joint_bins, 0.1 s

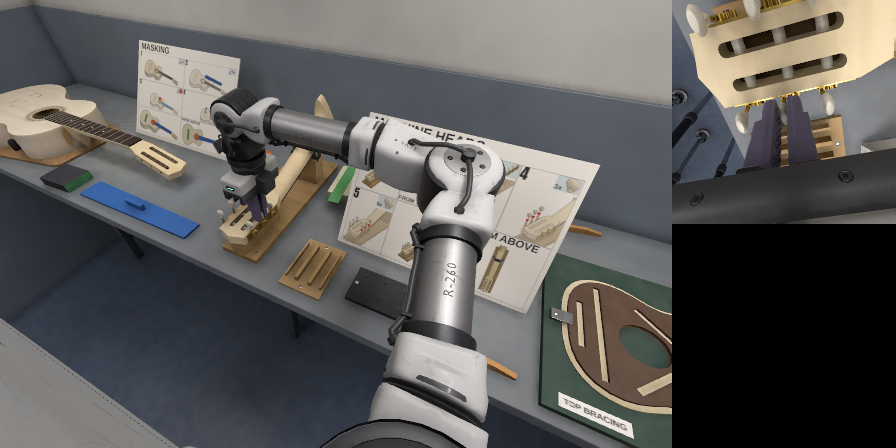R joints 0 101 -89 92 -79 90 4, 607 400 959, -1 1 -100, 100 -2 -1, 7. Torso joints 622. Camera 242 36 1416, 63 31 -71, 45 -90 0

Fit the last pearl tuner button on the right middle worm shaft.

128 129 129 128 129 129 128 1 128
